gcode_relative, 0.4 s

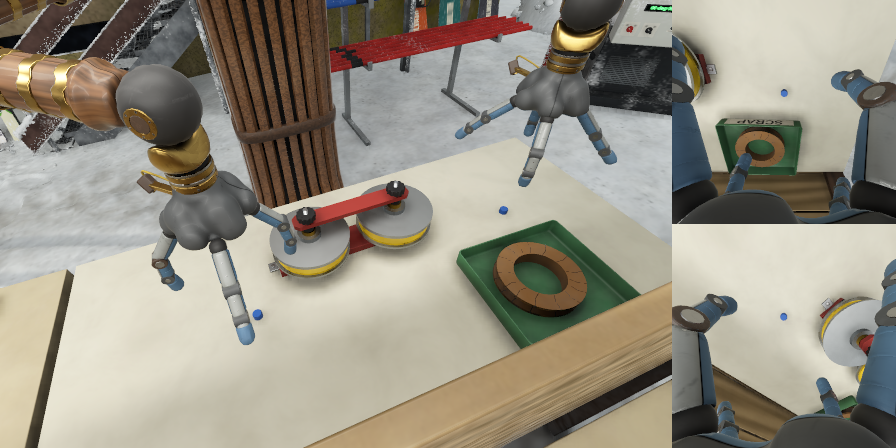R 639 -257 183, 0 0 -100, 1 100 0, 171, tips 0 -95 179, 146 0 157, 0 96 179, -146 0 158. L 594 393 183, 0 0 -100, -71 70 0, 171, tips 0 96 179, 145 0 158, 0 -95 179, -146 0 158. Base. Camera 1024 -192 627, -66 21 -73, 36 93 -6

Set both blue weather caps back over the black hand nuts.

T1 G91 G1 X0.0 Y-0.5 Z-22.3 A0.0 B0.0 C0.0 S145.4
T1 M100 (thumb) 0.0 8.8 0.1
T1 M100 (middle) 0.0 -13.8 -0.1
T2 G91 G1 X0.0 Y0.0 Z-22.6 A-0.1 B0.1 C0.0 S145.7
T2 M100 (thumb) 0.0 -8.8 0.1
T2 M100 (middle) 0.0 13.8 -0.1
